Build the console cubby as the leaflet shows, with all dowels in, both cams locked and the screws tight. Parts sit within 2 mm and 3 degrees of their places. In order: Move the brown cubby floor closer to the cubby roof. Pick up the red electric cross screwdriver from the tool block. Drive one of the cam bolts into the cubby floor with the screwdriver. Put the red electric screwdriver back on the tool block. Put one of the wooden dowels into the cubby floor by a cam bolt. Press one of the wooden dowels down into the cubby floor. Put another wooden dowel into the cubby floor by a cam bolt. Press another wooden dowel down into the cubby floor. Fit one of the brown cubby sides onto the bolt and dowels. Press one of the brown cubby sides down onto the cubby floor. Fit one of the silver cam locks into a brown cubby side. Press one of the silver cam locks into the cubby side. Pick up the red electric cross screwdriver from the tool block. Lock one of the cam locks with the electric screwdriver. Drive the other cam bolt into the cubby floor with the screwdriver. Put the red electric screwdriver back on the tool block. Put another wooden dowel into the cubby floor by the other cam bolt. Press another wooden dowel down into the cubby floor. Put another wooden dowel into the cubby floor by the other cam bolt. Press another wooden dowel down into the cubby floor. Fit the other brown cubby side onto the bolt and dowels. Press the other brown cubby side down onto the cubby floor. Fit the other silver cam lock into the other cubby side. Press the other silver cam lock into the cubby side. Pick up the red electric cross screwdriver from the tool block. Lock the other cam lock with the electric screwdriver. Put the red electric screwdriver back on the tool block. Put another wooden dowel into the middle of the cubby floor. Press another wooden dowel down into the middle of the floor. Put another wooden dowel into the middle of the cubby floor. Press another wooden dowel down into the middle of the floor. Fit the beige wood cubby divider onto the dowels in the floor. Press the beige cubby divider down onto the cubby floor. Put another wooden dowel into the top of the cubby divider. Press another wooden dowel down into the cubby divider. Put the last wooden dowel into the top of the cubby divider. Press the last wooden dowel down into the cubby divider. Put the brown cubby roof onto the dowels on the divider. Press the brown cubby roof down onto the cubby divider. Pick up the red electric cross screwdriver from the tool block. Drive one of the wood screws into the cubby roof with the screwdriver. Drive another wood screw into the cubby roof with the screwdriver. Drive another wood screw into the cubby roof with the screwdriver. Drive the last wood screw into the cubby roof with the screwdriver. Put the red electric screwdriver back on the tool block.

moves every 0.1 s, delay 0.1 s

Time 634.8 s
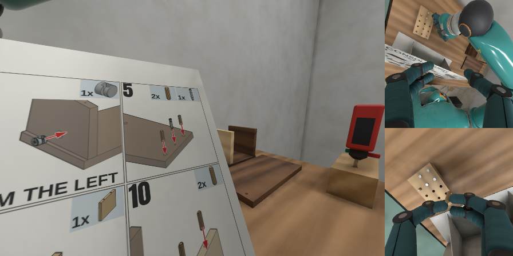C508 R425516300499600500600500508001t500490630i512509630m488508630e495434304 L432450267525588540548453574054t500536645i512465647m488465647e381433187

R552487533500501499500e547479522
R552489534t500500499e549482519
R552489534e549488518
R552490534i500500501e550492516
R552492533e549498515
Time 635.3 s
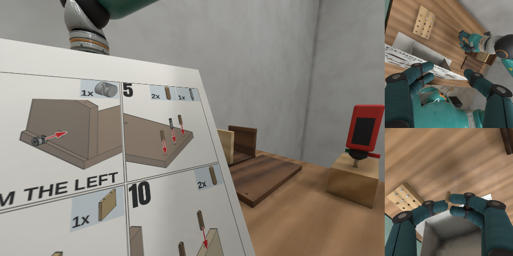C508 R453509318499600500600501507001t500490629i512509630m488508630e523423316 L432450267525588540548453574054t500536645i512465647m488465647e381433187

R552493533500501499500e553506516
R552493534i500499499
R552494534
R552494534e552515507
R552495534500501499500
